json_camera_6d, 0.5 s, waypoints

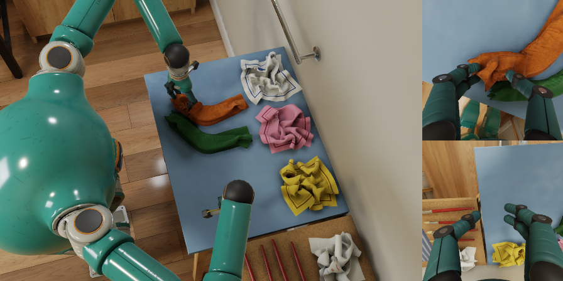R 51 223 1328, -6 41 91, -27 -89 38, 40, tips 0 -29 145, 12 28 147, -12 28 147. L -96 -139 1578, 1 45 89, 73 61 -32, 45, tips 0 32 146, 12 -30 147, -12 -30 147. Base. Camera 2180, 5 -41 -91
{"right": {"position": [0.051, 0.223, 1.328], "rotation": [-0.961, 0.225, -0.161, -0.270, -0.886, 0.377], "gripper": 0.040, "thumb": [0.000, -0.029, 0.145], "index": [0.012, 0.028, 0.147], "middle": [-0.012, 0.028, 0.147]}, "left": {"position": [-0.096, -0.139, 1.578], "rotation": [0.687, -0.652, 0.320, 0.726, 0.609, -0.319], "gripper": 0.045, "thumb": [0.000, 0.032, 0.146], "index": [0.012, -0.030, 0.147], "middle": [-0.012, -0.030, 0.147]}, "base": [0.000, 0.000, 0.000]}

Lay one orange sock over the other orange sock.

{"right": {"position": [0.052, 0.223, 1.328], "rotation": [-0.961, 0.224, -0.161, -0.270, -0.886, 0.377], "gripper": 0.041, "thumb": [0.000, -0.030, 0.145], "index": [0.012, 0.029, 0.147], "middle": [-0.012, 0.028, 0.147]}, "left": {"position": [-0.101, -0.157, 1.555], "rotation": [0.687, -0.652, 0.321, 0.714, 0.526, -0.461], "gripper": 0.044, "thumb": [0.000, 0.031, 0.146], "index": [0.012, -0.030, 0.147], "middle": [-0.012, -0.031, 0.146]}, "base": [0.000, 0.000, 0.000]}
